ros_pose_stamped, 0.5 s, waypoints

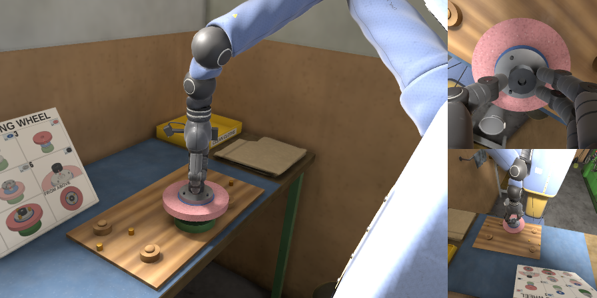R 633 -119 143, 1 -2 -100, 64 -77 2, 41, tips 0 -33 177, 15 30 178, -15 31 178. Base. Camera 55 511 632, 56 -71 -42, -76 -64 7
pose: {position: {x: 0.6326, y: -0.1194, z: 0.1428}, orientation: {x: 0.941, y: 0.339, z: 0.000, w: 0.013}}
gripper: {position: 0.0405}
thumb: {thumb_x: 0.0000, thumb_y: -0.0328, thumb_z: 0.1769}
index: {index_x: 0.0152, index_y: 0.0299, index_z: 0.1778}
middle: {middle_x: -0.0152, middle_y: 0.0306, middle_z: 0.1780}
base: {forward: 0.0000, left: 0.0000, turn_left: 0.000}

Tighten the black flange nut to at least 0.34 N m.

pose: {position: {x: 0.6332, y: -0.1194, z: 0.1394}, orientation: {x: 0.948, y: 0.318, z: 0.000, w: 0.010}}
gripper: {position: 0.0216}
thumb: {thumb_x: 0.0000, thumb_y: -0.0230, thumb_z: 0.1751}
index: {index_x: 0.0152, index_y: 0.0220, index_z: 0.1768}
middle: {middle_x: -0.0152, middle_y: 0.0239, middle_z: 0.1771}
